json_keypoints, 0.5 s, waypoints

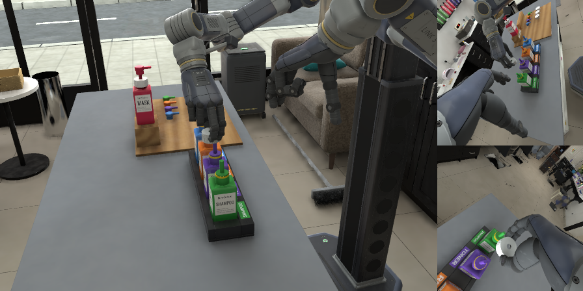R 492 228 224, -1 0 -100, -8 100 0, 35, tips 15 21 124, 23 70 125, 6 71 125, -10 43 56, -22 42 51. L 381 448 351, 0 0 -100, -48 87 0, 96, tips 15 12 123, 23 -106 124, 6 -106 125, -10 -40 66, -21 -39 60. Base. Camera 683 1043 627, -22 -86 -46, -96 26 -3
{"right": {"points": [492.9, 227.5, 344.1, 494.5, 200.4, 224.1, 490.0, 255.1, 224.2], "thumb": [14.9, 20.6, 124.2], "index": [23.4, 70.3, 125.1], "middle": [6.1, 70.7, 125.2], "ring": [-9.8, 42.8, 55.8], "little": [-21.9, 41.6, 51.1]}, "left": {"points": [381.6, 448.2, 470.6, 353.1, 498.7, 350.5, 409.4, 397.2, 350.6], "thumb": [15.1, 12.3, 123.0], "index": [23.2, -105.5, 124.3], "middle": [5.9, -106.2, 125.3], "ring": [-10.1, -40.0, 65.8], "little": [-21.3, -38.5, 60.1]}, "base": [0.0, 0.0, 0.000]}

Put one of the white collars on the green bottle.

{"right": {"points": [498.1, 266.5, 340.5, 500.4, 246.9, 220.5, 496.9, 287.1, 220.6], "thumb": [15.9, 28.6, 123.2], "index": [23.4, 67.3, 125.1], "middle": [6.1, 65.7, 124.2], "ring": [-9.9, 42.8, 55.7], "little": [-21.2, 40.7, 52.0]}, "left": {"points": [381.6, 447.6, 470.8, 353.2, 498.1, 350.8, 409.4, 396.6, 350.8], "thumb": [15.1, 12.0, 123.1], "index": [22.6, -105.7, 124.2], "middle": [5.5, -106.2, 125.3], "ring": [-10.2, -40.0, 65.8], "little": [-20.7, -38.6, 60.5]}, "base": [0.0, -0.1, 0.000]}
